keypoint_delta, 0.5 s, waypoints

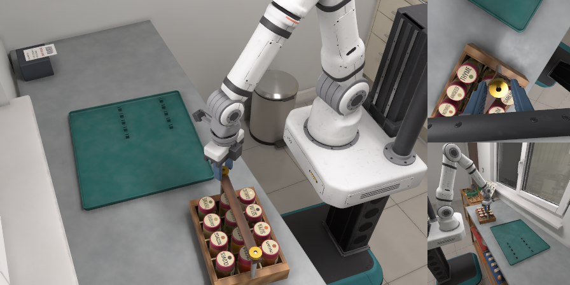R 30 911 792, 0 100 0, 60 0 80, 38. Base. Camera 1071, 0 71 70, 100 0 0

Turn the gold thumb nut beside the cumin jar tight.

R500501500561500495439500506 B500500500
